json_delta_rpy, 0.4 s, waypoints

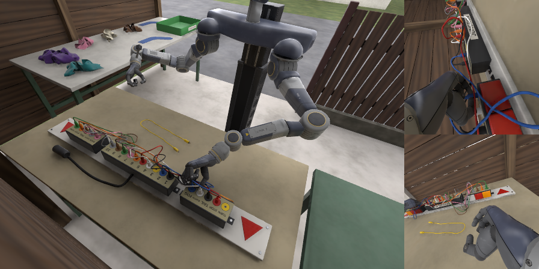R 397 -431 921, 8 82 -57, 100 -9 0, 11, tips 18 28 106, 18 65 108, 7 43 75, -10 41 66, -22 39 59. L 680 191 865, 77 36 -52, -48 87 -10, 0, tips 15 -36 106, 19 -57 108, 7 -45 63, -10 -43 56, -22 -42 51. Base. Camera 953 408 1482, -59 -41 -70, -61 79 6

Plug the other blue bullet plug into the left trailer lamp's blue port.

{"right": {"position": {"x": 0.2, "y": -0.1, "z": -0.1}, "grip": 0.12, "thumb": {"thumb_x": -0.1, "thumb_y": -0.1, "thumb_z": 0.0}, "index": {"index_x": 0.0, "index_y": 0.0, "index_z": -0.1}, "middle": {"middle_x": 0.0, "middle_y": 0.1, "middle_z": 0.2}, "ring": {"ring_x": 0.0, "ring_y": 0.0, "ring_z": -0.2}, "little": {"little_x": 0.2, "little_y": -0.1, "little_z": 0.0}}, "left": {"position": {"x": -1.0, "y": 0.0, "z": -13.8}, "rotation": {"roll": 0.0, "pitch": 0.3, "yaw": 0.1}, "thumb": {"thumb_x": 6.3, "thumb_y": -26.7, "thumb_z": -19.4}, "index": {"index_x": 6.0, "index_y": 26.0, "index_z": -21.7}, "middle": {"middle_x": 0.0, "middle_y": 0.3, "middle_z": -0.2}, "ring": {"ring_x": -0.1, "ring_y": -0.1, "ring_z": -0.7}, "little": {"little_x": 0.4, "little_y": 0.3, "little_z": -0.1}}}
